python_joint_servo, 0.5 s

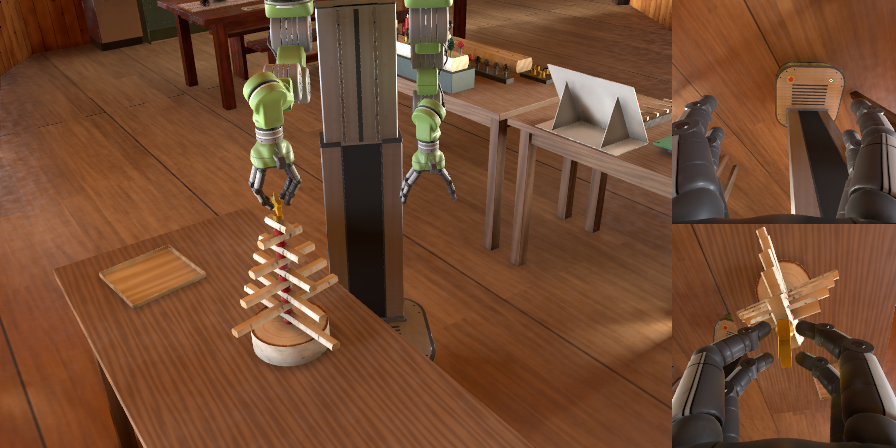R joints 5 46 53 11 124 142 -170, 660 -248 412, -1 0 -100, 33 -94 0, 23, tips 19 -20 146, 18 19 147, -18 20 147, -18 -19 146. L joints -8 -46 33 124 124 143 -138, 252 172 186, 0 0 -100, 0 -100 0, 126, tips 18 74 147, 18 -74 147, -18 -74 147, -18 74 147. Torso joints 827. Base. Camera 2102 -140 1131, -88 2 -48, 5 100 -6
right.servo_j([0.087, 0.799, 0.919, 0.198, 2.172, 2.480, -2.966])
right.gripper.move(0.023)
right.move_thumb(0.019, -0.020, 0.146)
right.move_index(0.018, 0.019, 0.147)
right.move_middle(-0.018, 0.020, 0.147)
right.move_ring(-0.018, -0.019, 0.146)
left.servo_j([-0.145, -0.808, 0.569, 2.169, 2.156, 2.502, -2.412])
left.gripper.move(0.126)
left.move_thumb(0.018, 0.074, 0.147)
left.move_index(0.018, -0.074, 0.147)
left.move_middle(-0.018, -0.074, 0.147)
left.move_ring(-0.018, 0.074, 0.147)
torso.move(0.827)
base.move(0.000, 0.000, 0.000)

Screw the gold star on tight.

right.gripper.move(0.000)
right.move_thumb(0.019, -0.009, 0.146)
right.move_index(0.018, 0.009, 0.147)
right.move_middle(-0.018, 0.012, 0.147)
right.move_ring(-0.018, -0.010, 0.146)
